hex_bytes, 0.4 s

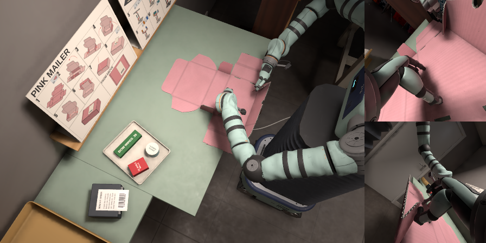R 341 1112 640, -31 82 -48, -44 -58 -69, 27, tips 13 12 91, 13 67 92, 5 37 62. L 212 1165 611, 1 100 3, -19 3 -98, 54, tips 13 9 102, 13 -79 106, 5 -37 63. Base. Camera 1178, 1 92 40, 100 -1 0

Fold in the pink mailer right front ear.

7737CF79A7FF7B1861A9E80080080080080080080080080080080080080080080082A800800800800800800800800800800800800
